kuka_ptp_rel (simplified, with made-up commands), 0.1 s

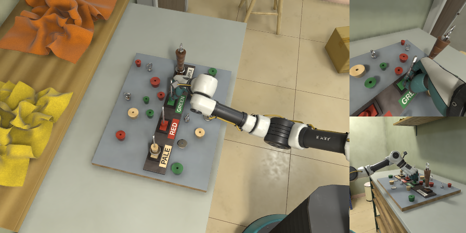R joints 41 27 69 -1 -73 69, 624 -520 73, 38 13 -92, 32 -95 0, 0, tips 15 36 124, 16 54 125, 6 44 71, -10 41 63, -21 39 57. Torso joints 317. Base. Camera 563 229 1162, 3 -51 -86, -100 -7 0

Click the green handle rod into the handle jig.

PTP_REL {A1 -0.13, A2 0.15, A3 0.66, A4 0.15, A5 -0.53, A6 0.00}
SET_little({little_x 0.8, little_y 1.0, little_z -0.8})
